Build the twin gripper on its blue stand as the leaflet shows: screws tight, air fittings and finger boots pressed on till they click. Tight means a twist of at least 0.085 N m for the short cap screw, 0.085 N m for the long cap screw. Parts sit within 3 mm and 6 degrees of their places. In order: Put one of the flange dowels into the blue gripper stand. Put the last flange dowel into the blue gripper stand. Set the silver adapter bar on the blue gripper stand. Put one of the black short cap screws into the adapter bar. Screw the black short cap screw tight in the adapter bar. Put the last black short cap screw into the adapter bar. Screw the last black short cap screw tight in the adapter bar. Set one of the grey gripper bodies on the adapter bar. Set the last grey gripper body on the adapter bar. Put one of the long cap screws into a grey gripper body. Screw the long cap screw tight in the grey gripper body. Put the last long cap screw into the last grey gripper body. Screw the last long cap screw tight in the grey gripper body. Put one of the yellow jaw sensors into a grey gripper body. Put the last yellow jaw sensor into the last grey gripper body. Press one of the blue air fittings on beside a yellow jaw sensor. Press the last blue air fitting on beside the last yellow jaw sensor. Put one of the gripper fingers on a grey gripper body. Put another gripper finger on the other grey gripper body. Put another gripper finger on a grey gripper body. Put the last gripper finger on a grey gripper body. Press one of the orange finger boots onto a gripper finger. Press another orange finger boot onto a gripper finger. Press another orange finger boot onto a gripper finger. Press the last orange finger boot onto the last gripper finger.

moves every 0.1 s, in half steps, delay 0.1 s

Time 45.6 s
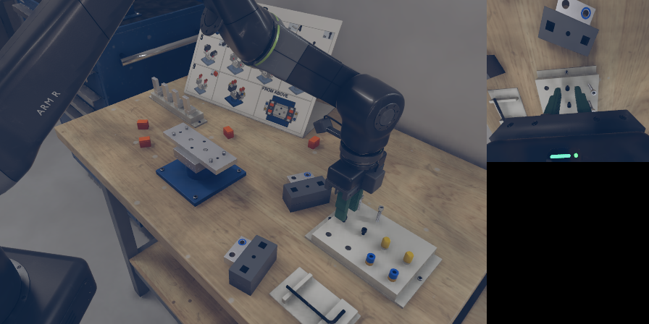C539 R544637372500600500574500568026e477517357

R498510500
hold
R498500498
hold
hold
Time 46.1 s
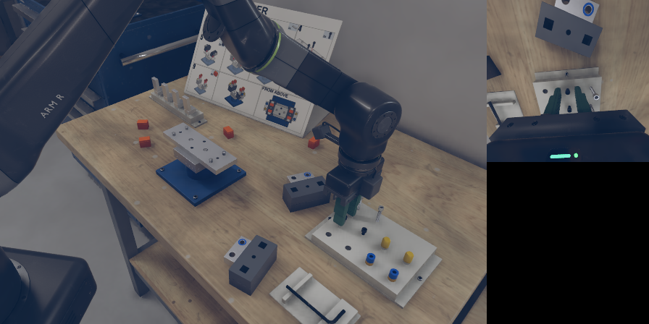C539 R544640372500600500574500568026e478518358

R498498500500500500474
hold
hold
hold
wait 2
R498496500
